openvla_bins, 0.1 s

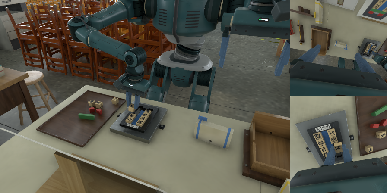R -50 33 792, -8 81 58, -90 -31 31, 23. L 244 -73 458, 2 84 54, -91 -21 36, 110. Base. Camera 538, -2 -84 -54

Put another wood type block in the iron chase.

129 132 131 128 128 128 30 128 128 128 128 128 128 255 128 128 128
